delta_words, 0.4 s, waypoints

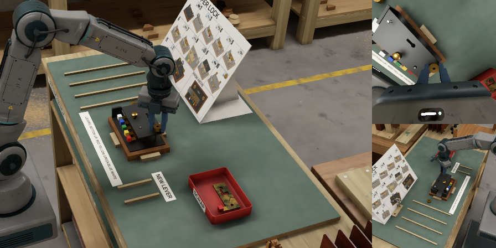R -17 1124 1436, 0 100 0, 97 0 -24, 24. Base. Camera 2104, 4 61 79, 100 -6 0

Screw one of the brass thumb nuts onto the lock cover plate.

R down 1 near 1 tipnear 1 cw 41 close 10 B500500500
